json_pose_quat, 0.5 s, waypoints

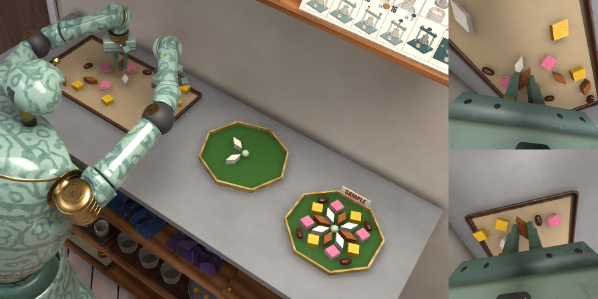R 659 -19 94, -1 0 -100, -99 -16 1, 18. L 656 224 92, 0 1 -100, -82 58 1, 18. Base. Camera -268 -1036 1377, 52 42 -74, 69 -72 8
{"right": {"position": [0.659, -0.019, 0.094], "rotation": [0.003, 0.763, -0.646, -0.002], "gripper": 0.018}, "left": {"position": [0.656, 0.224, 0.092], "rotation": [0.004, -0.460, 0.888, 0.006], "gripper": 0.018}, "base": [0.000, 0.000, 0.000]}

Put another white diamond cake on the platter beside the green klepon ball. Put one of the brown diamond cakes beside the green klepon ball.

{"right": {"position": [0.675, -0.032, 0.094], "rotation": [0.000, 0.690, -0.724, -0.001], "gripper": 0.016}, "left": {"position": [0.651, 0.196, 0.091], "rotation": [0.000, -0.358, 0.934, 0.004], "gripper": 0.016}, "base": [0.000, 0.001, 0.000]}
